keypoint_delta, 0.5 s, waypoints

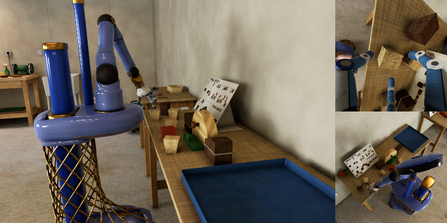R -123 351 1593, 38 90 23, 92 -37 -10, 87, tips 0 -52 147, 45 26 147, -44 26 147. Base. Camera 453, -1 24 97, 100 3 0

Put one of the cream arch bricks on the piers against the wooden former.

R520550501516495499485507503t500510500i491495500m509495500
